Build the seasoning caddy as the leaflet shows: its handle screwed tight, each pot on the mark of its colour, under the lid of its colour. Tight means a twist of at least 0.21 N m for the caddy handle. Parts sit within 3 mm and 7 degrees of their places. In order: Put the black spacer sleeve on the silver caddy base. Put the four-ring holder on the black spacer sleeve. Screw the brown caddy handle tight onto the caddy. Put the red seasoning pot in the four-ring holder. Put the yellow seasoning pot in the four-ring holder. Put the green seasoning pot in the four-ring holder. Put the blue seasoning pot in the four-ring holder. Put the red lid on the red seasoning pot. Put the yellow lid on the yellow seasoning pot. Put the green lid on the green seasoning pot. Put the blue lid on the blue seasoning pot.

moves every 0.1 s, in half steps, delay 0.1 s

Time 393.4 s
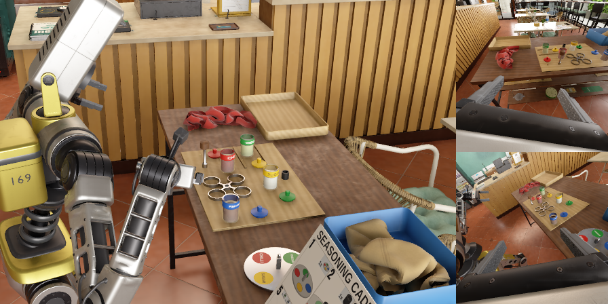C527 R470659534506548587599511487110e441694460 L393686713590541514505523403110e325701647

hold
R500494500 L500494500
R500480500e501480498 L500480500e500482500
R500464500e500464500 L500464500e500464500
R500454500e501454498 L500454500e499454502
R500454500e504456498 L500454500e500456503
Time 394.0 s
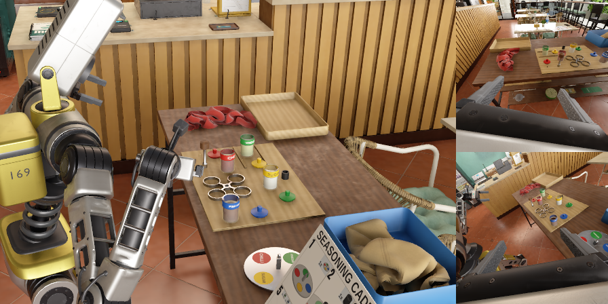C527 R470651534506548587599511487110e442687459 L393679713590541514505523403110e324694648

R500460500e500460500 L500460500e500460500
R500474500e491474505 L500474500e501468496
hold
hold
hold
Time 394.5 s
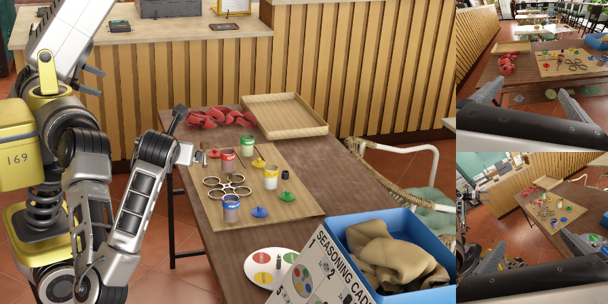C527 R470646534505548587599512487110e441681460 L393673713590541514505523403110e325688647

hold
hold
B500500498
B499500490
B499500478
L501498498 B498500464
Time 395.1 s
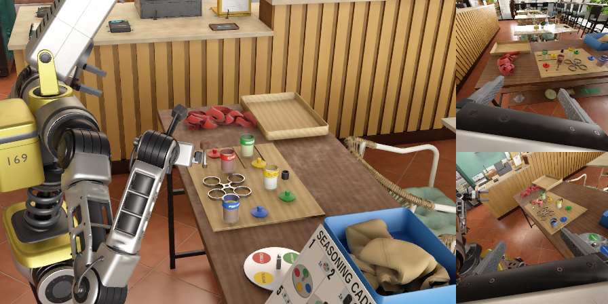C527 R470646532507548587598512485110e438681458 L396673713590541512503523403110e327688649

B497500452
R500500497 L503500500 B497500442
B497500435
B496500429
B496501426
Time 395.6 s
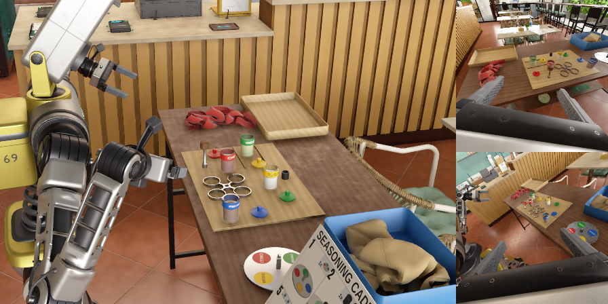C527 R461646515525548584593511466110e412681448 L426673707591541493483523404110e347688659

B496501425
L500500500 B496500427
B496500432
B497500439
B497500447
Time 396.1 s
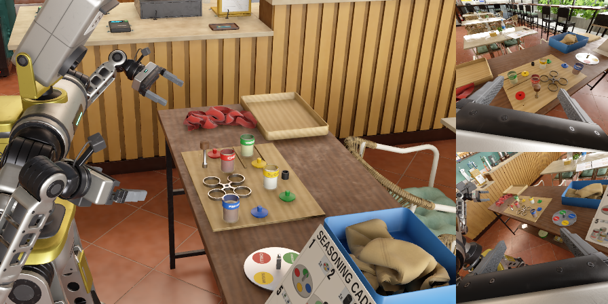C527 R443646495547548574580512442110e380681445 L462673690586541469457523413110e372688666

B498500458
L499500502 B498500470
B499500484
R500500503 L498500503 B503500495
B514500500
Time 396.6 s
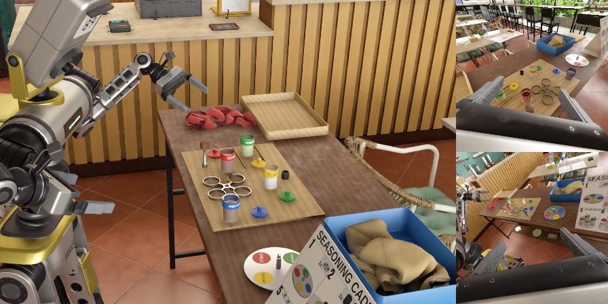C527 R434646489556548568573511432110e368681446 L476673680581541459447523418110e382688666

B530500501
B544500500
R508502499 B552500500
B553500500
B549500500
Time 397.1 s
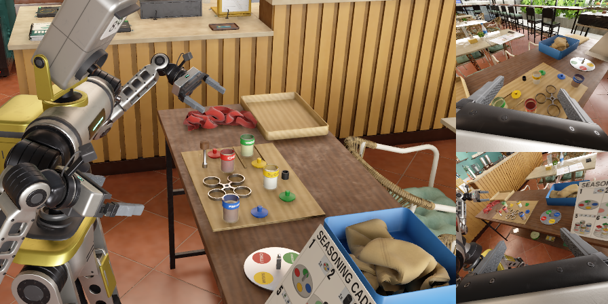C527 R455646487555548568573512433110e391681443 L496673678581541459447523418110e405688664

B539500500
B524500500
hold
hold
hold
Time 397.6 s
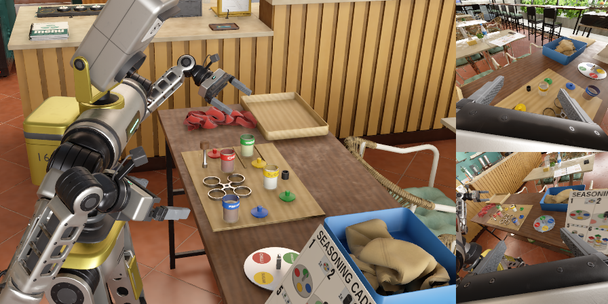C527 R470646485555548568573512433110e402681442 L511673676581541459447523418110e416688662

hold
hold
hold
L514498496502500504500
L532498489503498510477
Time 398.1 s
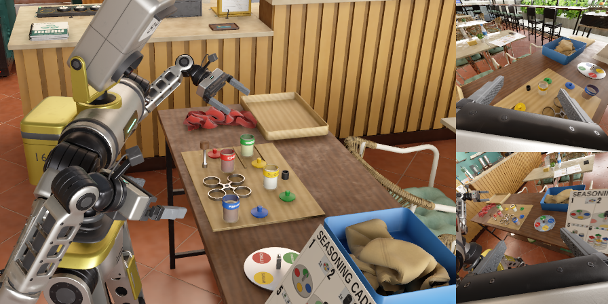C527 R469646485555548568573511433110e402681442 L510673676581541459447523418110e416687663

L559498481503498518500
L578502473506498525462
L591514470506496531500
L593528469507494533492
L582552474507492533500
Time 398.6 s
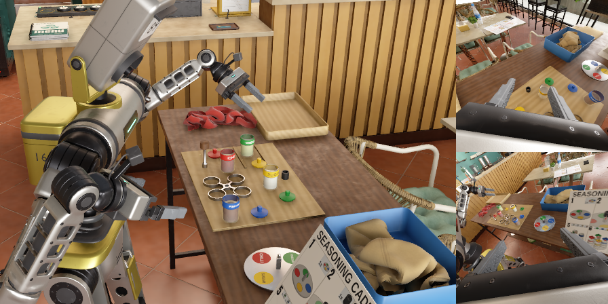C527 R469646485555548568573511433110e402681442 L530675670571560463445514418059e430672676

L567574477508492532491e557418535
L547572486507494526500e544426525
L530560491505494519500e536426519
L525552492503496515500e536408516
L522552492502496517494e552374508
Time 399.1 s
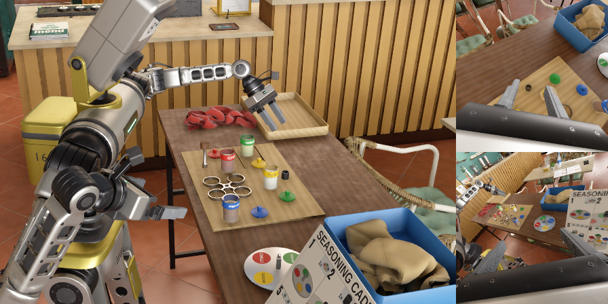C527 R469646485555548568573511433110e402681442 L544691665556578470447506415050e443649683

L521554496502496517500e573358492
L524558499505494517500e589384471
L525560492504496514500e590434464
L518542494503498510500e562474473
L510526497501498506500e534490483
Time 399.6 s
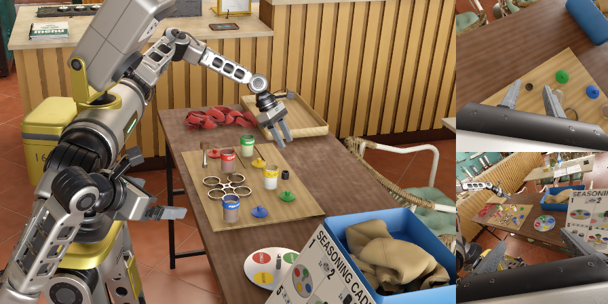C527 R469646485555548568573512433110e402681442 L550706663544586474449501414044e463625677

hold
hold
hold
hold
hold
L498512499
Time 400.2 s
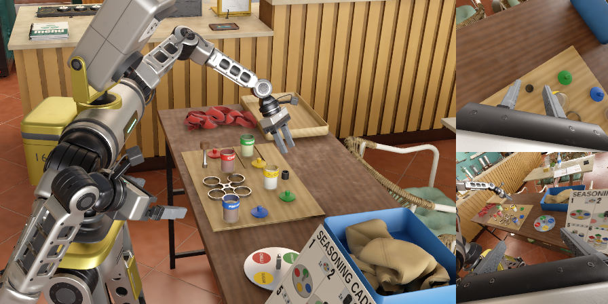C527 R469646485555548568573512433110e402681442 L551708663543587475450500413044e465625677

L498526499
L497546500
L496558499
L496554499
L498542499e519514492
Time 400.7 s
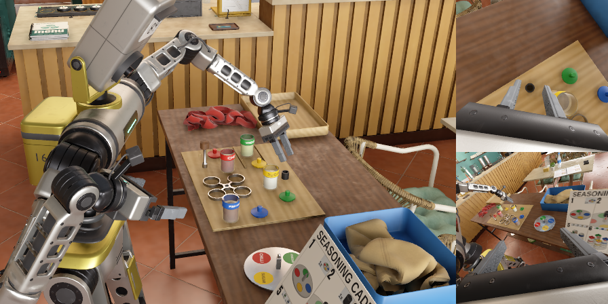C527 R469646485555548568573512433110e402681442 L550719663543587475450500413044e469630676

L501538496e529498482
L501534498e541490474
L499522502e529490480
hold
L499500502
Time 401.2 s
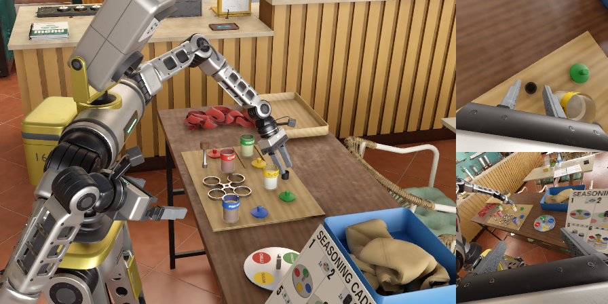C527 R469646485555548568573512433110e402681442 L550727663543587475450500413044e475629671

hold
hold
L500500500500500500464
hold
hold
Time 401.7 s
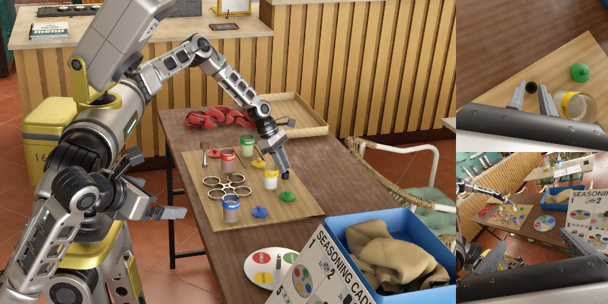C527 R469646485555548568573511433110e402681442 L550727663543587475450500413007e475629671

hold
L500500500500500500523
hold
hold
hold
L500500500500500500515
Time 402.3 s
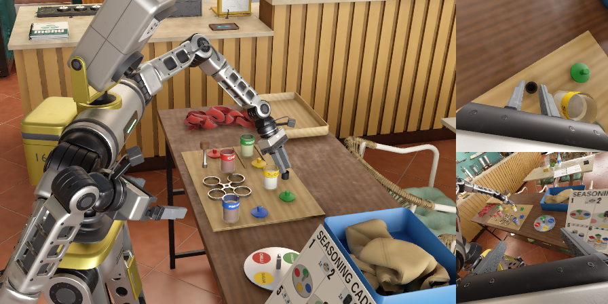C527 R469646485555548568573512433110e402681442 L550727663543587475450500413030e475629671

L500494500
L500484500
L500472500e489482504
L498462499e484480508
L498464499e481482508
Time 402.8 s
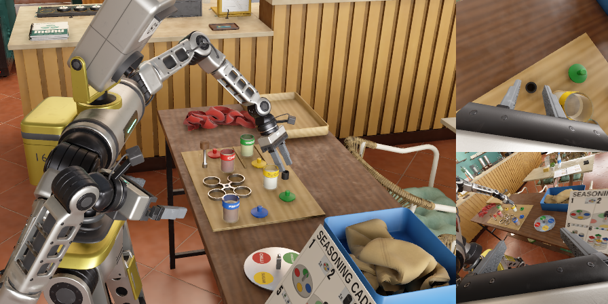C527 R469646485555548568573511433110e402681442 L550723663543587475450500413045e473625672

L500474500e489488504
L500486500e496494502
Le496498502
L500498500
hold
